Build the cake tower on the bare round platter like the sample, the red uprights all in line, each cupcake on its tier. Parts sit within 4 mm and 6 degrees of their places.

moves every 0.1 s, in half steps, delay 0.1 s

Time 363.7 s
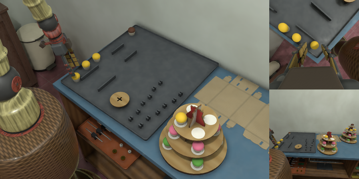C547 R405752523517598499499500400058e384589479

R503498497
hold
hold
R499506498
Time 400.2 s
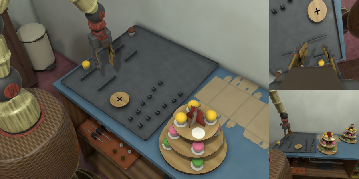C547 R442743520501600499416500445058e405588473

R419528572503492501500e478526560
R421530571501492502500e478528560
R426526567503492501500e477528556
R435522558503494503500e479526549
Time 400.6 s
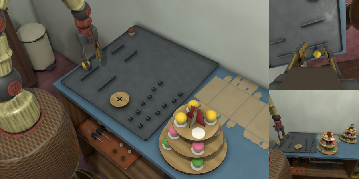C547 R425750535501600499420500440058e399593484

R452514544503494503500e486520539
R469508527
R485504511
hold
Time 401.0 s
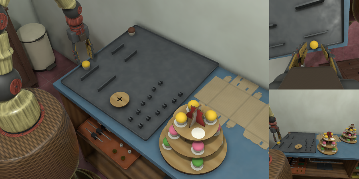C547 R415753543500600499422500438058e396595489

hold
hold
hold
hold
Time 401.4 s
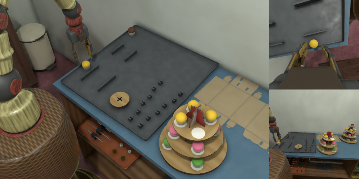C547 R415753543500600500422500438058e396595489

R503496497
hold
hold
R501498496
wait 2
R499506498
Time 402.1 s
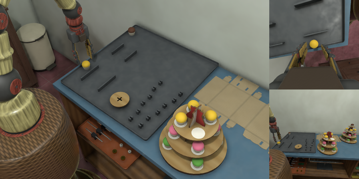C547 R416754543500600500422500438058e396595489

R499518498
R501536497
R502548499
R501542497
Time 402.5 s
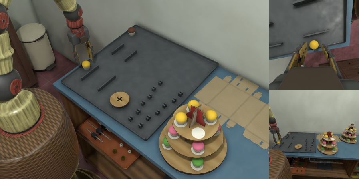C547 R416759543500600500422499438058e398600494

R499528498
R499510496
hold
hold
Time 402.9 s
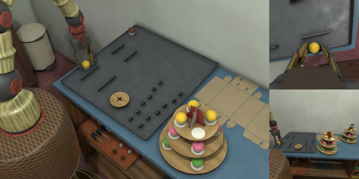C547 R416765543500600500422499438058e399603496

R501496497499500498481
hold
hold
hold
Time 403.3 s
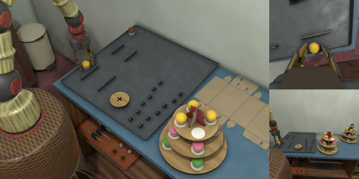C547 R416765543500600499422500438058e399603496

R499496498
hold
hold
hold
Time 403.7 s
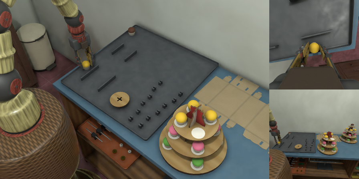C547 R416765543500600499422500438040e399603496

hold
hold
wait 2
R501484497
R503468495
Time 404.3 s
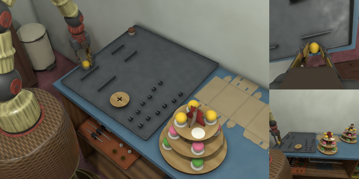C547 R416765543500600499422500438039e398602495

R513444483503502501500
R526430466501506502500
R548434443500512500500
R565448425500514500500
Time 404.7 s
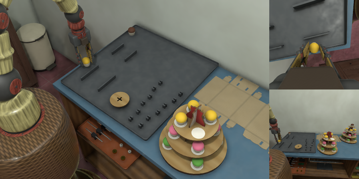C547 R420754539500600500420500440039e399594485

R573460416498516501500
R575460415498516501500
R575460415497516499500
R575458415499516498500
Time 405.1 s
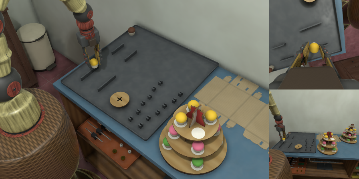C547 R435745522499600501414500449039e404587471

R572458414499516498500
R575460415497518499500
R575460415497518499500
R575460415497516499500
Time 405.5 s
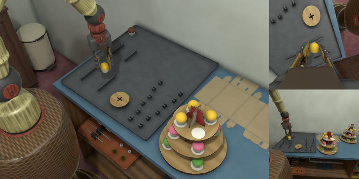C547 R450737506499600501408500460039e406583459

R575458415497516499500
R575460415497516499500
R577458415497516499500
R575458415497516499500
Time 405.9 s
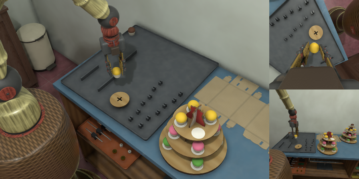C547 R466729489499600501404500471039e408580449

R575460415497516499500
R575460415497516499500
R575460415497518499500
R575458415497518499500
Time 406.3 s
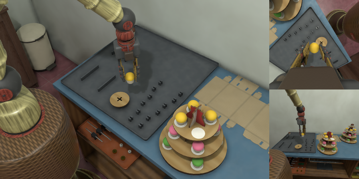C547 R481721472499600501402499482039e411579442

R573458416497516499500
R575458417497516499500
R575460417497516499500
R575460417497516499500
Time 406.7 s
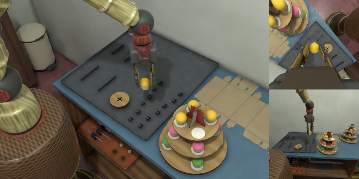C547 R497713455499600501400499494039e416580436

R574458418497516499500
R574458418499516498500
R574458418499516498500
R571458417497518499500
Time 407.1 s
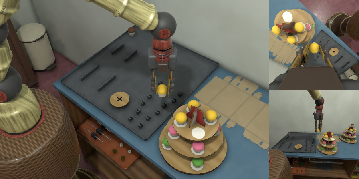C547 R513705438500600501400499506039e423582431

R571458417497518499500
R572462419497516499500
R572474419499516498500
R568494422499516498500
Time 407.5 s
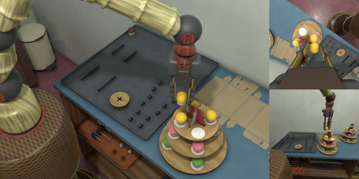C547 R528698421499600500402499518039e433587424

R553538438499512498500
R535578459497508499500
R514598480
R503592495
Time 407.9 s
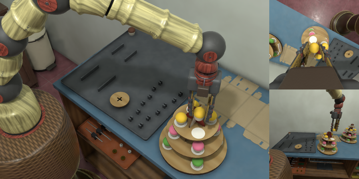C547 R539708409499600500403499526039e444596420

R494570502499500498500
R492544503
R496516501
R496502501
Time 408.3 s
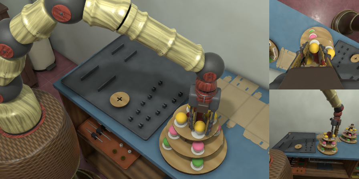C547 R539722409499600500403499526039e448600419

hold
hold
hold
hold
R496496501
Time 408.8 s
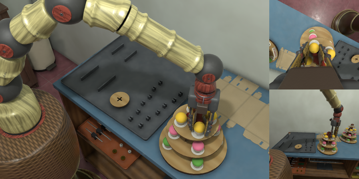C547 R539722409500600500403500526039e448600419

R494496502
hold
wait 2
R498498501
R497502499
